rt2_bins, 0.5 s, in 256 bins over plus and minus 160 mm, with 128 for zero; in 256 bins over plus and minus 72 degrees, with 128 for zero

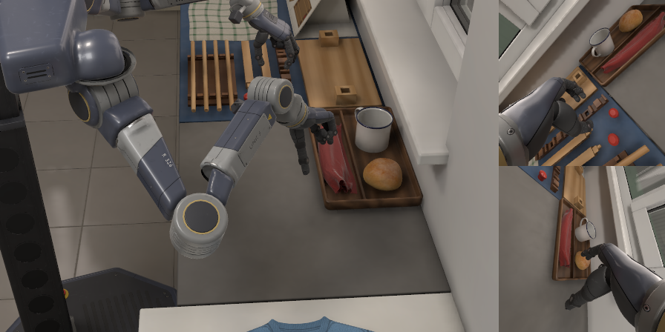R 503 -226 153, 24 -25 -94, 72 70 0, 96, tips 15 -10 124, 24 104 125, 7 104 126, -10 41 66, -21 39 59. L 565 177 134, 0 0 -100, -90 44 0, 49, tips 15 -15 124, 24 -79 125, 6 -79 125, -10 -40 66, -21 -39 60. Base. Camera -55 -1379 1155, 26 73 -63, 94 -34 0

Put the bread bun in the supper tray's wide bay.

1 128 128 128 128 128 128 0 128 128 128 128 128 128 128 128 128 128 128 128 128 128 128 128 128 128 128 128 128 123 128 128 128 128 128 128 128 128 128 128 128 128 128 128 128 128 128 128
